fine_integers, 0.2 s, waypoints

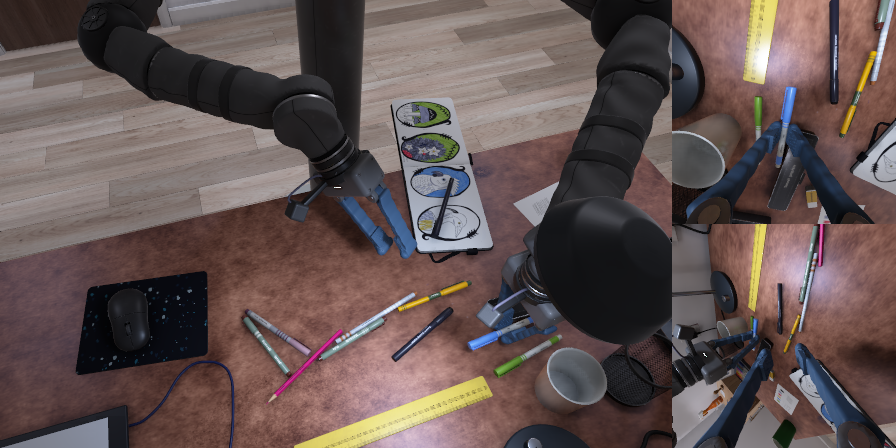R 558 187 135, 23 57 -79, -40 -69 -61, 36. L 630 382 41, -1 -1 -100, -86 -51 1, 8. Camera 979 165 772, -57 -9 -82, -15 99 -1
55759,18713,13452,-24111,6102,-1237,3601,62968,38179,4075,27239,-15440,-71,840

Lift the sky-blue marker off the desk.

55906,20521,13228,-24227,7965,-1757,3601,59736,34689,6813,27139,-13976,-679,402
